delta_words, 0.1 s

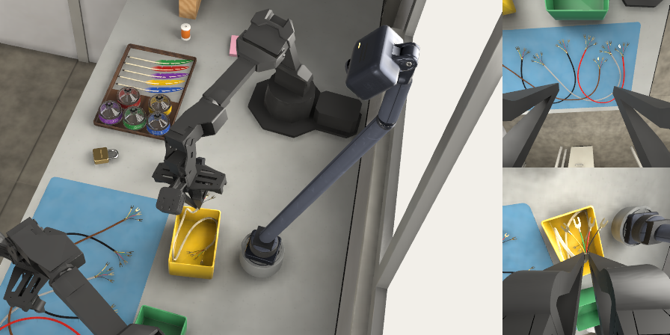R -20 1268 803, 18 98 -12, 93 -21 -30, 5. L -282 1194 555, 3 100 -1, -32 0 -95, 66. Camera 2220, 6 81 58, 100 -8 0

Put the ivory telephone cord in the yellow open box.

R left 3 down 45 near 11 tipnear 1 ccw 2 tipright 1 close 5 L right 0 tipaway 0
